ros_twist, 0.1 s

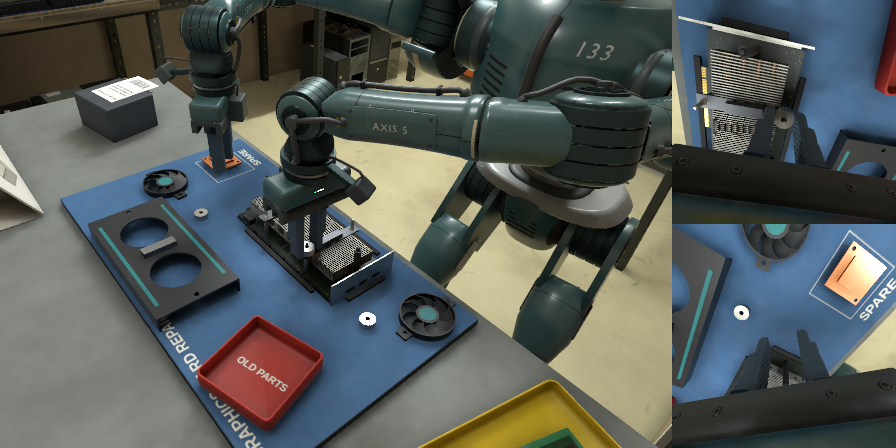R 447 -346 96, 0 1 -100, -78 -63 0, 31. L 466 -115 70, 0 0 -100, 99 -10 0, 22. Base. Camera 833 283 544, -57 -53 -63, -71 70 5

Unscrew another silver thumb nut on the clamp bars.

right_twist: {linear: {x: 0.000, y: 0.000, z: 0.000}, angular: {x: 0.00, y: 0.00, z: 0.00}}
right_gripper: {position: 0.031}
left_twist: {linear: {x: 0.002, y: 0.012, z: 0.001}, angular: {x: 0.00, y: 0.01, z: 2.22}}
left_gripper: {position: 0.000}
cmd_vel: {linear: {x: 0.000, y: 0.000}, angular: {z: 0.00}}
